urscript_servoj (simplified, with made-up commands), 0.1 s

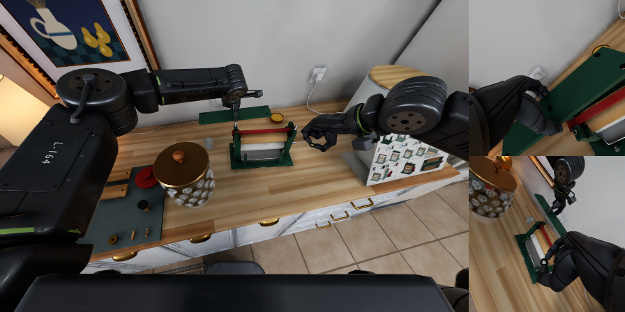R joints 98 79 -87 134 85 -62 22, 437 -226 327, 1 0 -100, 80 60 1, 4, tips 14 26 91, 16 49 92, 5 37 56, -9 35 50, -18 34 45. L joints 98 10 -105 73 65 -67 79, 663 -10 263, 0 -2 -100, -99 -13 0, 55, tips 12 -5 105, 20 -72 105, 5 -72 105, -9 -36 47, -18 -35 43. Torso joints 910. Base. Head 0 52. Camera 151 -13 657, 60 1 -80, 0 -100 -1
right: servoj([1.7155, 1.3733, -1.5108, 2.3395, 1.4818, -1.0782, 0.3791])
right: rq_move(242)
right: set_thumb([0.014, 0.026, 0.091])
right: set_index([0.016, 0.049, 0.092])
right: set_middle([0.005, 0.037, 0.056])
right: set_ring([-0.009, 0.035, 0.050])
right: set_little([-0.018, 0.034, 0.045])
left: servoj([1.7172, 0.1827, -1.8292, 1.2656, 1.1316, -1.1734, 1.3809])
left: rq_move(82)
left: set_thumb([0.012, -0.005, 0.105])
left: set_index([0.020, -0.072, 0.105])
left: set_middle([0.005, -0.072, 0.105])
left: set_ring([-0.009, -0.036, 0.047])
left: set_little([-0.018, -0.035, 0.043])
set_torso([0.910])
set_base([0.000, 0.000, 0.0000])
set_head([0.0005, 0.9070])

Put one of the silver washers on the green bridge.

right: servoj([1.7050, 1.4168, -1.5154, 2.3170, 1.5162, -1.0560, 0.3085])
right: rq_move(255)
right: set_thumb([0.015, 0.030, 0.089])
right: set_index([0.016, 0.045, 0.090])
left: servoj([1.7145, 0.1291, -1.8266, 1.2125, 1.1402, -1.1868, 1.3695])
left: rq_move(129)
left: set_thumb([0.013, -0.028, 0.103])
left: set_index([0.019, -0.059, 0.104])
left: set_middle([0.005, -0.061, 0.104])
left: set_ring([-0.009, -0.036, 0.046])
set_base([0.005, -0.033, -0.0133])
